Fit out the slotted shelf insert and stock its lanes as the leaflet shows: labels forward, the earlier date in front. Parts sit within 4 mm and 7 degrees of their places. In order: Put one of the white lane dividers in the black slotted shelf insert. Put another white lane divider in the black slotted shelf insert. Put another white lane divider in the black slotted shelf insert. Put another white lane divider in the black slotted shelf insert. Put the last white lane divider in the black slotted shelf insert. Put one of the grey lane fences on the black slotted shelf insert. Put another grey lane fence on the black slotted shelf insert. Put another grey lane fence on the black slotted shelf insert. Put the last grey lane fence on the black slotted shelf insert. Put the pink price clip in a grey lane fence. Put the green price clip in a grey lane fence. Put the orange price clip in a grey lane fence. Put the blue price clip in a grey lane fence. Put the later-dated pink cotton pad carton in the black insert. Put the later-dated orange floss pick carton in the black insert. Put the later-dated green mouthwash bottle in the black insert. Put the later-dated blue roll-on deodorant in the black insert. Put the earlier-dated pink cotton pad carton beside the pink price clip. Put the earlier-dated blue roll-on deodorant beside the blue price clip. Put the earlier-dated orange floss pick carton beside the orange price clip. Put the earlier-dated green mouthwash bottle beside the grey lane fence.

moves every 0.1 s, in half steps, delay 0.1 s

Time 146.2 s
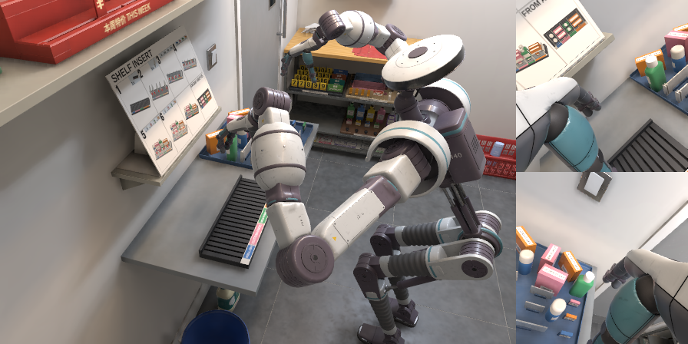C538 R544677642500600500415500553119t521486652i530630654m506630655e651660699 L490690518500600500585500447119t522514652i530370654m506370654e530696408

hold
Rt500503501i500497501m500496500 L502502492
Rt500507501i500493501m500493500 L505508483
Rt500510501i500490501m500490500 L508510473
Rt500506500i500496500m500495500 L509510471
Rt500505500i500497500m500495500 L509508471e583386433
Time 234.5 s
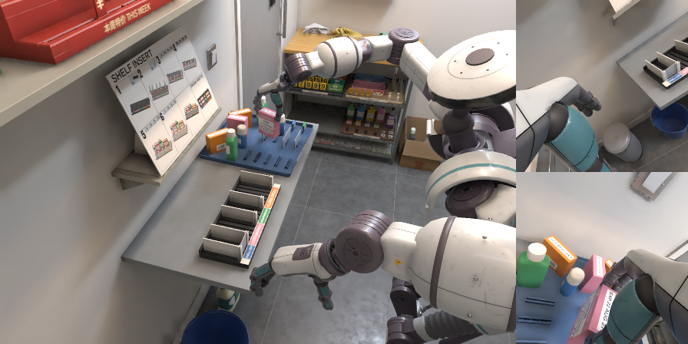C538 R512704606499600500422499563078t522510653i530608655m506609654e641642631 L521681375500600501594500467119t522514652i530370654m506370654e642607307

R503562497e509522505 Le500502500
R501542498
R501524498
R500500500499500502500
R500500500
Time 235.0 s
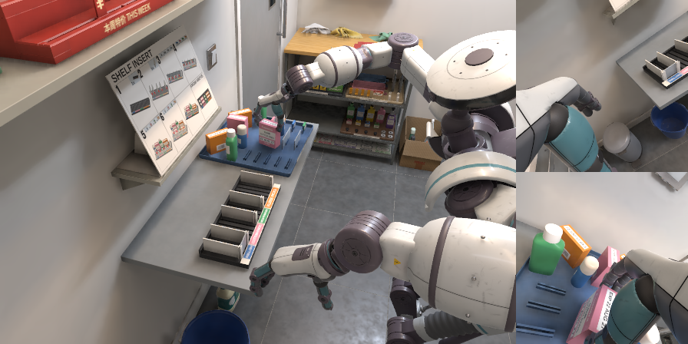C538 R512715606499600500417500557078t522510653i530608655m506609654e643648632 L521681375500600500594500467119t522514652i530370654m506370654e642607307

hold
hold
R500500500
R502506499
R502520499501500502500
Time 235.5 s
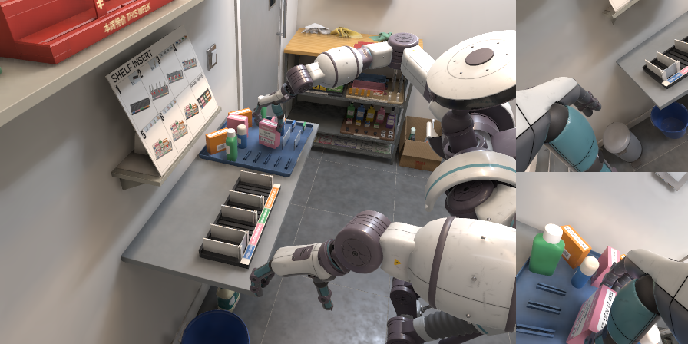C538 R512715606499600499417499556078t522510653i530608655m506609654e643648632 L521682375500600500594500467119t522514652i530370654m506370654e642607307

R502528499
R500526500
R500516500t500508500i500494500m500497500
R500510500t500501500i500499500m500499500
R500504500t500499500i500501500m500501500
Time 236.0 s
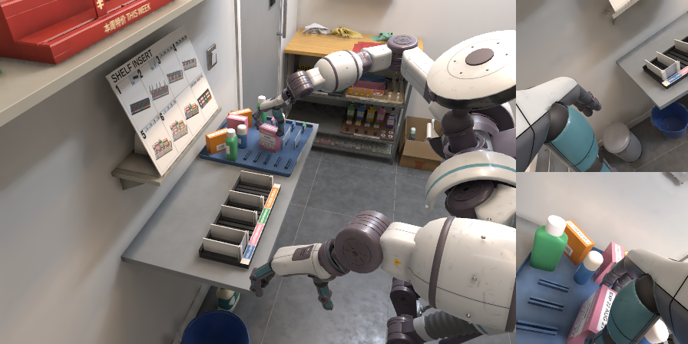C538 R513721605498600500417498556079t521510653i530608655m506609654e643650633 L521682375500600500594500467119t522514652i530370654m506370654e642607307

hold
Rt501500500i500501500m500501500
Rt500499500i500501500m500501500
Rt500495500i500505500m500505500
Rt500492500i500507500m500507500
Ri500504500m500505500
Rt500497500m500501500
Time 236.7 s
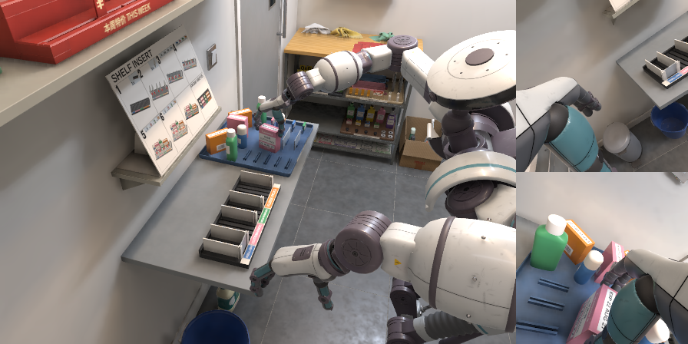C538 R513721605498600500417498556091t521503653i530615655m506615654e643650633 L521682375500600500594500467119t522514652i530370654m506370654e642607307

R500494500m500499500
R500476500t500501500
R500456500i500499500m500498500e506484500
R500452500t500501500e504478499 Le498496501
R500458500t500502500i500498500m500498500
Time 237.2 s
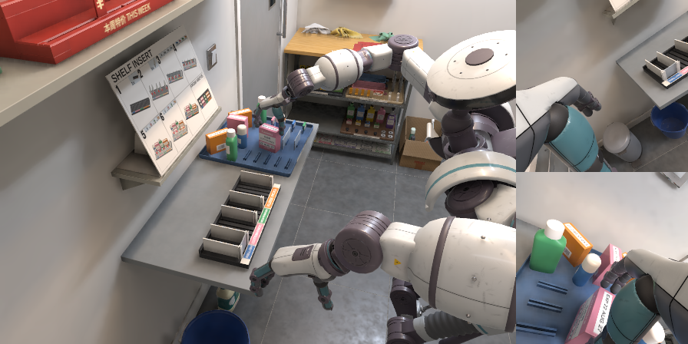C538 R513717606498600500417498556095t521501653i530615655m506615654e644649633 L521681375500600500594500467119t522514652i530370654m506370654e642607307

R499476504501498498500t500503500m500499500
R497484510t500507500i500495500m500498500
R498492514500496500500t500503500i500497500m500497500
R497494516500494500500t500505500i500494500m500495500
R497496516500492500500m500495500
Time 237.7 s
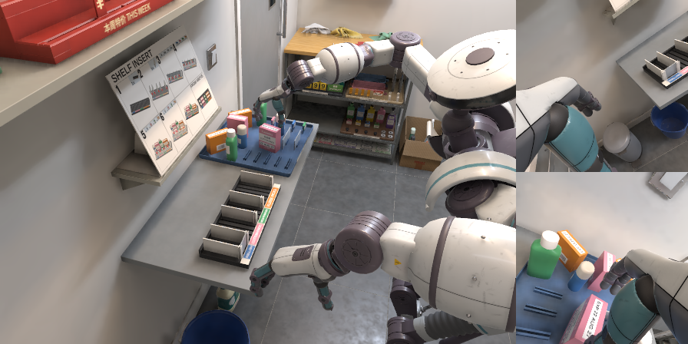C538 R512710607498600500417498555085t522506653i530611654m506613654e645646633 L521682375500600500594500467119t522514652i530370654m506370654e642607307

R496498513t500505500i500494500m500495500
R496498513500496500500t500504500m500495500
R497498511500496500500m500499500
R498498512500494500500t500508500i500494500m500497500
R498500512500494500500t500502500i500496500m500497500
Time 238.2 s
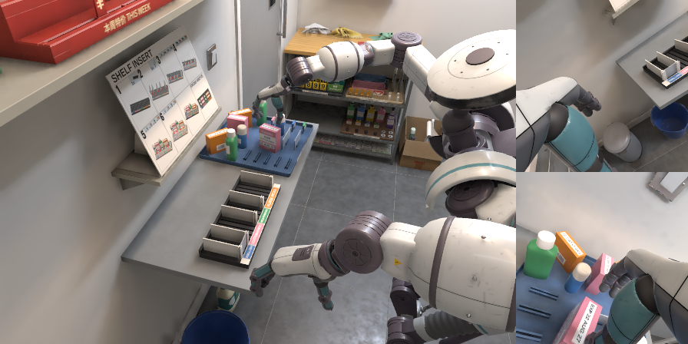C538 R511710610498600500414499551073t522511653i530604654m506605654e646647633 L521682375500600500594500467119t522514652i530370654m506370654e642607307

R497500516500494500500t500504500i500495500m500495500
R495500515500494500500t500504500i500496500m500495500
R497500518500494500500i500496500m500495500
R497500516500494500500t500504500i500495500m500495500
R497502516t500504500i500496500m500495500
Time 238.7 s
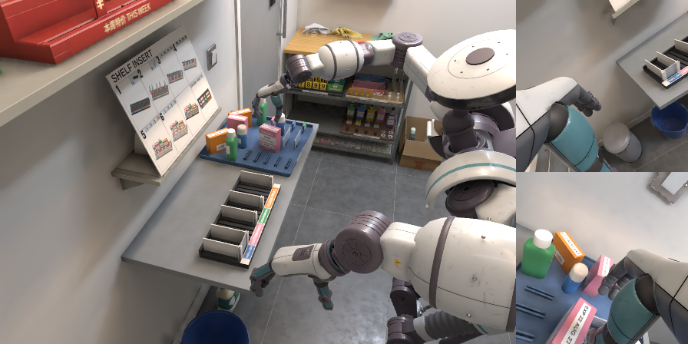C538 R511710614499600500411499546059t522518653i530597655m506599654e647647633 L521682375500600500594500467119t522514652i530370654m506370654e642607307

R496502513498496499500i500495500m500495500
R496504513498494499500t500504500i500496500m500495500
R496504513500494500500t500504500i500495500m500495500
R498506514500496500500t500504500i500496500m500495500
R498506514500496500500t500504500i500495500m500495500
